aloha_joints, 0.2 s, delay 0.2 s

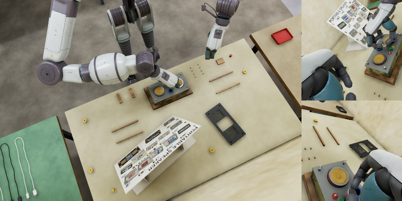R joints 47 43 -66 125 35 -65 39, 489 2 90, -4 8 -100, 80 60 2, 6, tips 25 38 134, 27 73 136, 9 56 79. L joints 21 72 -27 138 57 -60 21, 446 243 193, 0 0 -100, -81 58 0, 4, tips 24 -41 133, 26 -76 136, 9 -54 93. Torso joints 568. Base. Camera 861 -262 1185, -29 12 -95, 41 91 -1
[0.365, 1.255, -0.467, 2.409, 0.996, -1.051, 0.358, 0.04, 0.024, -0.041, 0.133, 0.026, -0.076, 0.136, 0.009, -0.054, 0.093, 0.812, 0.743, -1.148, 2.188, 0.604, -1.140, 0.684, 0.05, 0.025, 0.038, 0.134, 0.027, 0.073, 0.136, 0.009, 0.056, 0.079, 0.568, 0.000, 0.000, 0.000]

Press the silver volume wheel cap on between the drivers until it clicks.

[0.365, 1.254, -0.467, 2.409, 0.996, -1.051, 0.358, 0.04, 0.024, -0.042, 0.133, 0.026, -0.076, 0.136, 0.008, -0.054, 0.093, 0.800, 0.748, -1.146, 2.182, 0.601, -1.114, 0.682, 0.00, 0.026, 0.048, 0.130, 0.028, 0.064, 0.132, 0.009, 0.056, 0.079, 0.568, 0.000, 0.000, 0.000]
